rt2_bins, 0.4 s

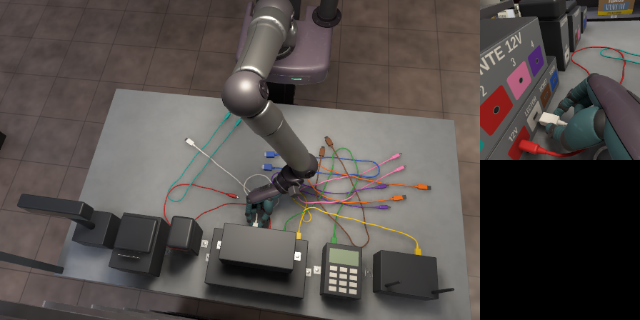R 568 22 838, 70 -5 -72, 2 -100 9, 4, tips 19 34 124, 16 60 125, 7 46 62, -10 43 55, -22 42 50. Base. Camera 834 95 1950, -38 -13 -91, -17 98 -7

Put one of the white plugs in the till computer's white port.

0 132 129 128 130 128 128 255 128 128 128 128 128 128 128 128 128 128 128 128 128 128 128 128 128 128
